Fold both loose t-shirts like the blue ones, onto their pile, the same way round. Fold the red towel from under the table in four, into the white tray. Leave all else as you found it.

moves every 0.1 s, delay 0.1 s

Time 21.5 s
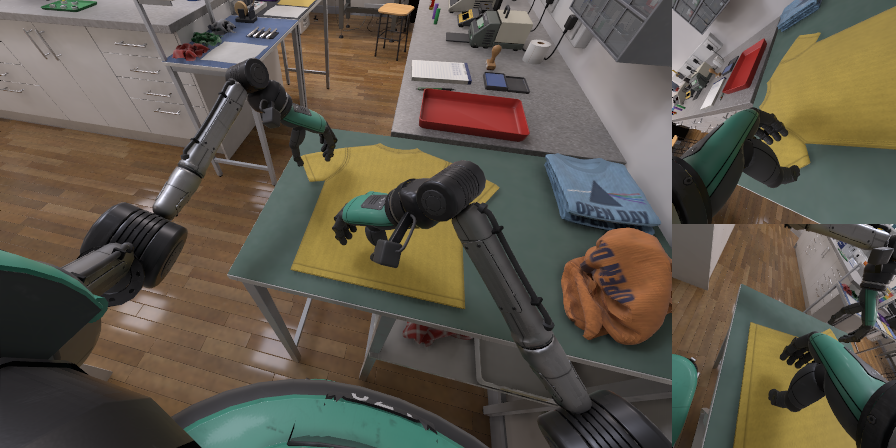C552 R511603319500600500419501559050t515515624i521579625m504579625r488580622l472582609e577595249 L488603383500600499405500467050t515486625i521421625m504421625r488420622l472418609e436575304 E515550

R456506499500483501500e493485527 L489506525501509500500
R457506499500483501500e482489523 L488506525501509500500
R459506499500484501500 L490506522500508500500
R474504499500490501500 L493504513500505501500
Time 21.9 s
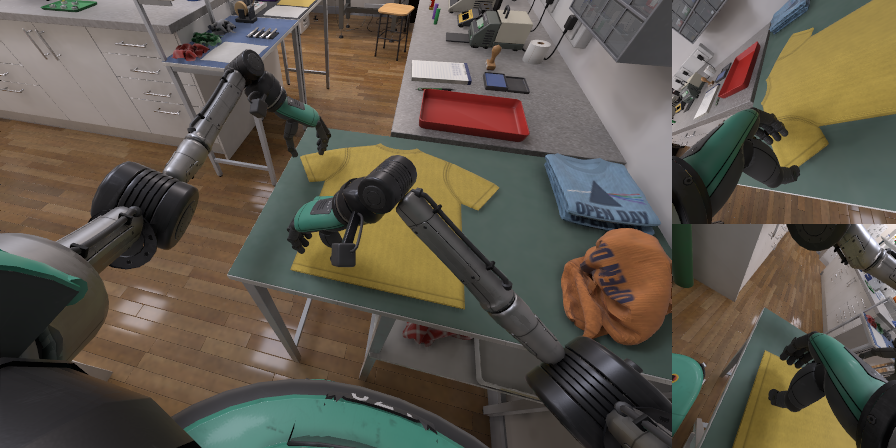C552 R492606318501600499407501536050t515515624i521579625m504579625r488580622l472582609e573588261 L483606394500600500402500481050t515486625i521421625m504421625r488420622l472418609e442564312 E515550

hold
hold
hold
L500500500
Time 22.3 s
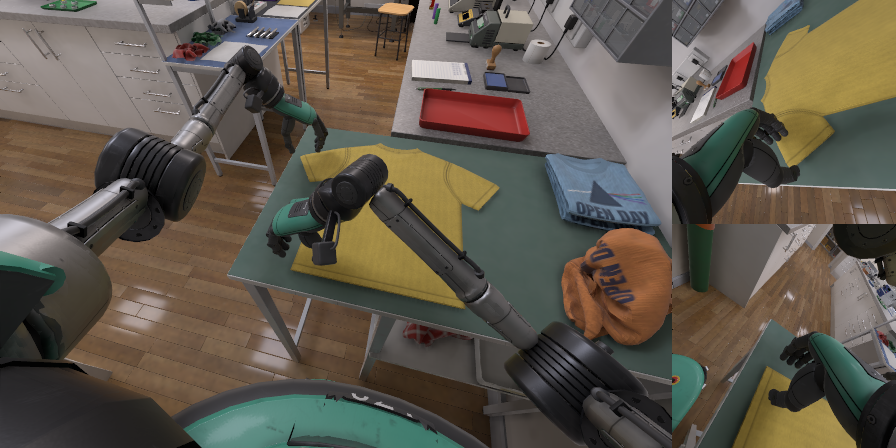C552 R485607318500600499404500527050t515515624i521579625m504579625r488580622l472582609e569587264 L482607398500600500401500486050t515486625i521421625m504421625r488420622l472418609e446557316 E515550

hold
R500506500 L501506499
R502517500 L503517497
R502520500 L503520497
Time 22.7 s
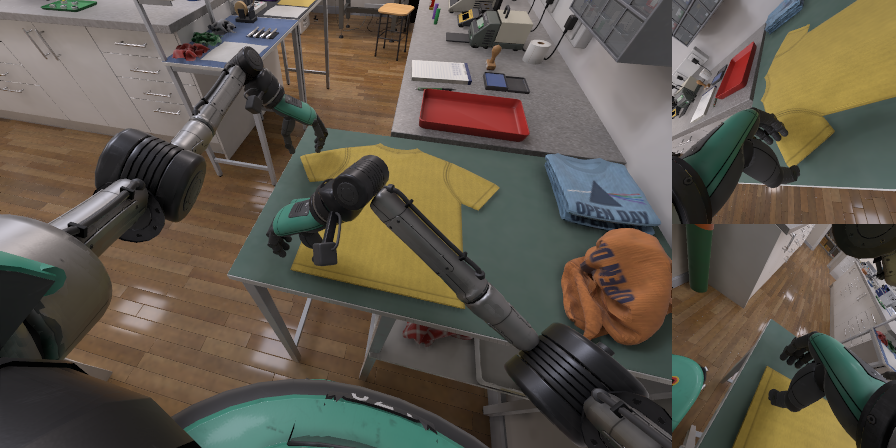C552 R485608318500600499404500527050t515515624i521579625m504579625r488580622l472582609e569588263 L482608397499600500401499485050t515486625i521421625m504421625r488420622l472418609e446558316 E515550

R501513500 L501514499
R500507500 L500507500
R500506500 L500505500
R500504500 L500504499
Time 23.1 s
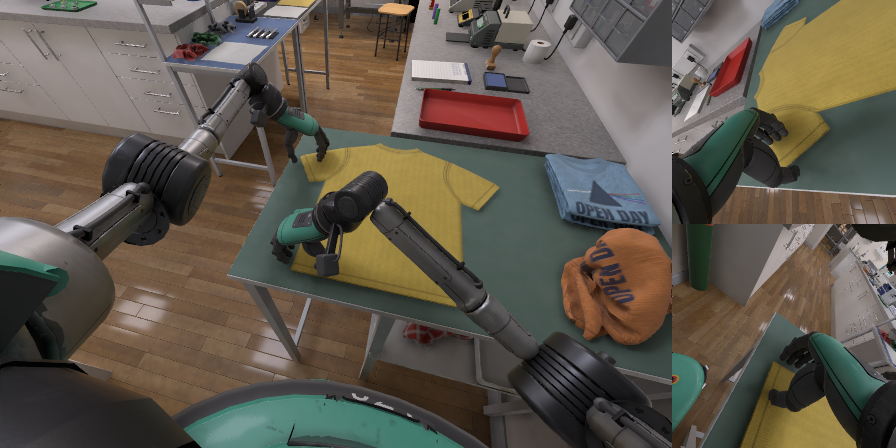C552 R486614318500600499404500528050t515515624i521579625m504579625r488580622l472582609e570589261 L482614397499600500401499485050t515486625i521421625m504421625r488420622l472418609e448559315 E515550

hold
hold
hold
R500502500 L500502500
L500503500
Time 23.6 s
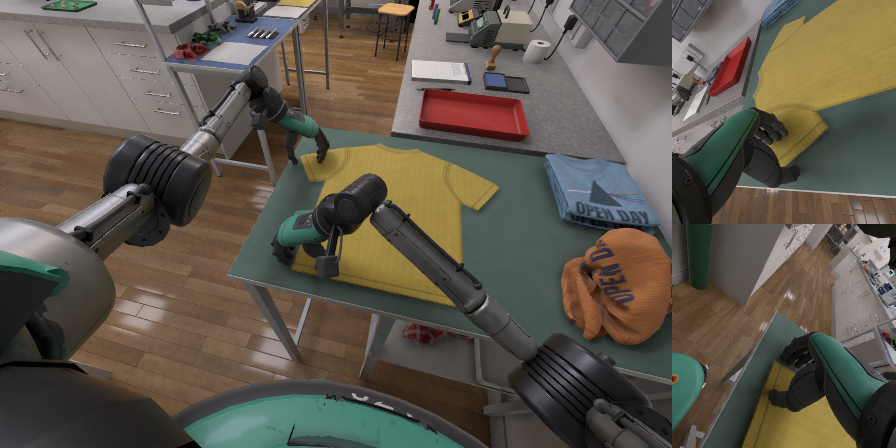C552 R486615318500600499404500528050t515514624i521579625m504579625r488580622l472582609e570589261 L483615397499600500401499485050t515486625i521421625m504421625r488420622l472418609e448559315 E515550

R500502499
L500502500
L500502500500500500500
Lm500499500
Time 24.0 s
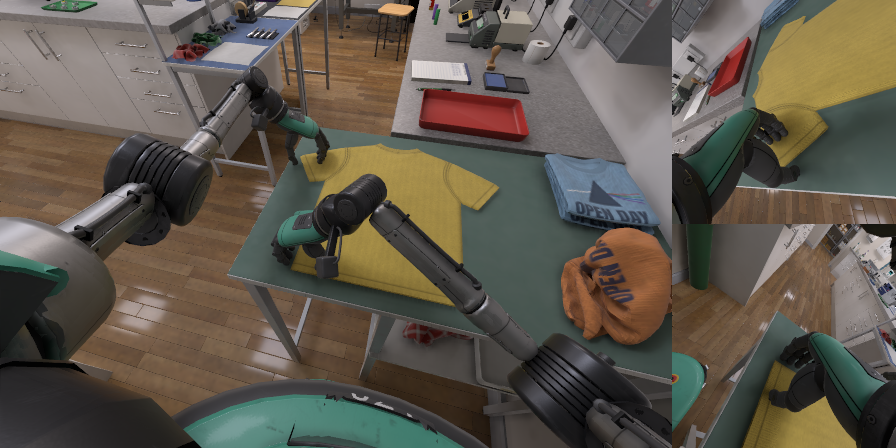C552 R486615318500600500404500527050t514514624i521579625m504579625r488580622l472582609e570589261 L483616397500600500401500485050t515486625i521421625m504421625r488420622l472418609e448559316 E515550

hold
L500502500
R501502500t501501500r500496500l500496500 Lt500498500i500501500r500504500l500504500
Rt501506500i500497500m500498500r500494500l500494500 L501502500t500493499i500503500m500501500r500506500l500506500
R502502500t501513498i500494499m500496499 Lt500496500i500504500m500503500r500503500l500504500
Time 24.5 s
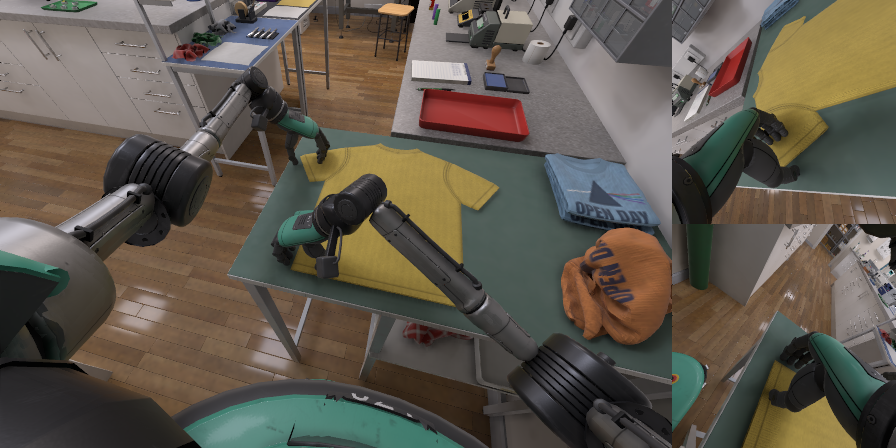C552 R486615318500600500404500527049t514515624i521579625m504579625r488578622l472580609e570589261 L483616397500600500401500485049t515485624i521421625m504421625r488422622l472420609e448559315 E515550

R502502500t502522496i500489499m500494499r500497500l500497500 L502502500t500494499m500501500r500504500l500503500
R502502500t502522496i500490499m500494499r500497500l500497500 Lt500501500i500501500r500501500
Rt503527492i500487497m500491498r500496500l500496500 L501502500t500498500i500504500m500504500r500503500l500502500
R501501499t502519494i500488497m500491498r500494500l500494500 L501502500t500497501i500504501m500504501r500504500l500504500
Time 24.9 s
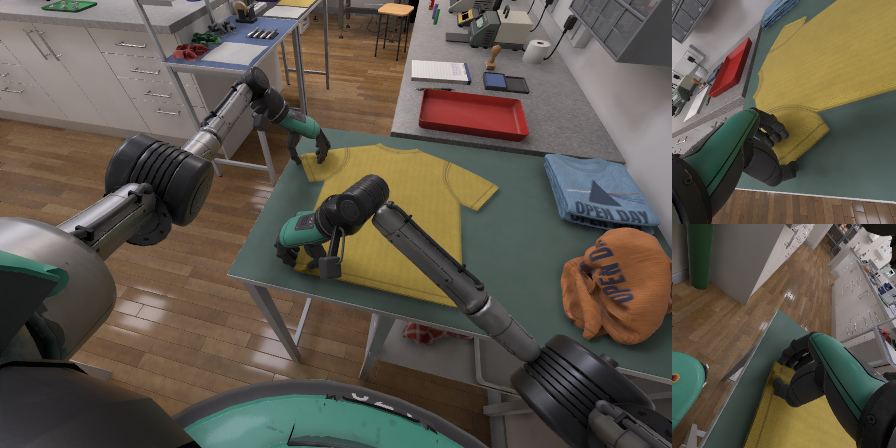C552 R487615318500600500404500527021t516535621i521568624m504573624r488573622l472575609e570589261 L483616397500600500401500485041t515480624i521425625m504424625r488426622l472424609e448559315 E515550

R502500499t501510497i500491498m500493499r500493500l500494500 L501502500i500504500
R502500500t500501501i500496500m500495500r500493500l500494500 L501502500t500496500i500505500m500504500r500505500l500505500
R502500500t499498502m500497501r500494500l500495500 Lt500495500i500506500m500505500
Rm500497501r500495500l500495500 L500502500t500495500m500505500r500505500l500505500
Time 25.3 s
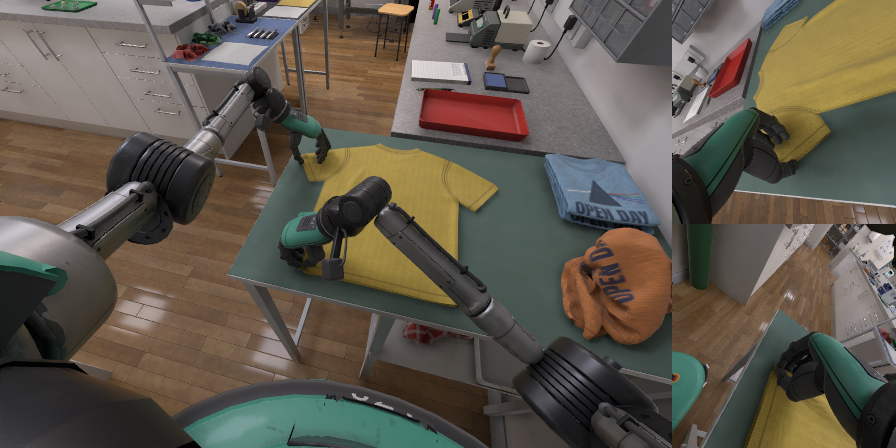C552 R487616318500600500404500528001t517546618i521560623m504564623r488565622l472567609e571590260 L484615397500600500401500485033t515476625i521429626m504428625r488431622l472429609e449558316 E515550

R501500500i500498500l501496500 L500502500t500495500i500506500m500505500
R502500500t500503500i500496500m500497500r500497500l501497500 L500503500t500495500i500508500m500505500r500505500l500505500
Rl500498500 L500503500i500507499m500505500r500503500
R502501500t501510497i499492498m500495499r500497500l500497500 L500503500t499495500i500504499m500505500r500504500l500505500
